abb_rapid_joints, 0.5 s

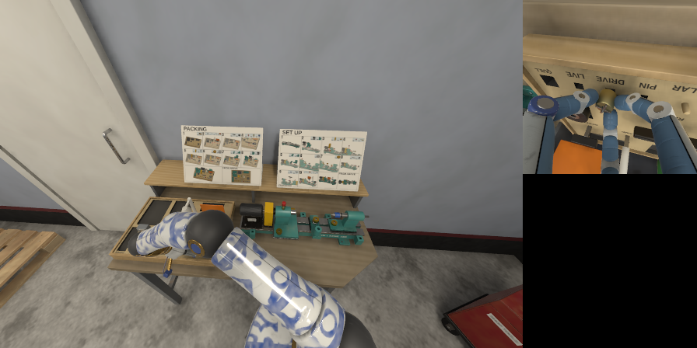R joints -60 61 18 72 -48 64 37, 351 483 66, 38 -23 -89, 49 87 -1, 18, tips 0 -24 145, 9 9 146, -12 8 146. Torso joints 580. Base. Head 4 42. Camera 24 158 812, 74 5 -67, 7 -100 0
MoveAbsJ [-60.0,60.9,17.9,72.2,-47.8,64.0,36.9], vmax, fine, tool0;
g_MoveTo 18.1;
Set_thumb [0.0,-23.9,145.4];
Set_index [9.1,9.2,145.7];
Set_middle [-12.1,7.7,146.0];
Set_torso [580.4];
Set_base [0.0,0.0,0.0];
Set_head [3.9,42.0];

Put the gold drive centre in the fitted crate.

MoveAbsJ [-53.1,49.9,20.1,82.5,-43.8,63.2,38.8], vmax, fine, tool0;
g_MoveTo 13.7;
Set_thumb [0.0,-20.1,145.4];
Set_index [12.1,7.3,145.3];
Set_middle [-13.8,8.4,145.3];
Set_torso [581.2];
